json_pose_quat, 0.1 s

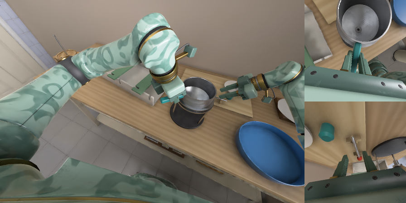R 590 -245 68, 15 61 -78, -98 21 -3, 40. L 411 -1 174, 21 -31 -93, -83 -55 0, 18. Base. Camera 162 18 458, 59 15 -79, 24 -97 0
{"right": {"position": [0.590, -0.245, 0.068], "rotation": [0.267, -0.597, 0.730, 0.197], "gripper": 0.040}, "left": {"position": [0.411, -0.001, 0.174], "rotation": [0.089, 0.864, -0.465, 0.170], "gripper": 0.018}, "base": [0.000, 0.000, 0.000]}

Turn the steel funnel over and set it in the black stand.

{"left": {"position": [0.411, -0.002, 0.165], "rotation": [0.091, 0.864, -0.465, 0.171], "gripper": 0.000}}
